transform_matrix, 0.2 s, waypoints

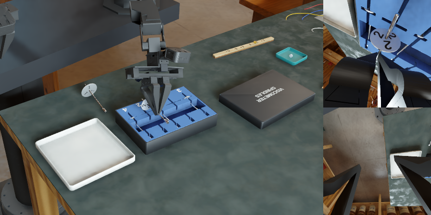R 406 -251 234, -2 -5 -100, 3 100 -5, 66. L 631 42 74, 51 -37 -78, 19 93 -31, 2. Camera 1256 -595 744, -56 58 -60, 70 71 3
right matrix: -0.999 0.033 -0.023 0.406 0.035 0.998 -0.052 -0.251 0.021 -0.053 -0.998 0.234; gripper: 0.066
left matrix: -0.840 0.188 0.509 0.631 -0.014 0.930 -0.366 0.042 -0.542 -0.315 -0.779 0.074; gripper: 0.002

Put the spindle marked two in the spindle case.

right matrix: -0.999 0.034 -0.023 0.406 0.035 0.998 -0.051 -0.250 0.021 -0.052 -0.998 0.234
left matrix: -0.842 0.187 0.506 0.629 -0.012 0.931 -0.364 0.043 -0.539 -0.313 -0.782 0.066; gripper: 0.000
